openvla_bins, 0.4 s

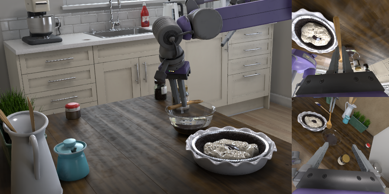R 267 -230 1469, -55 71 -44, -83 -41 38, 80. L 105 15 1110, 21 78 59, -91 -7 42, 9. Camera 527, -5 -96 -29

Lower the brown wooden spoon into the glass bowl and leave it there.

128 128 128 128 128 128 255 128 112 195 77 124 152 0
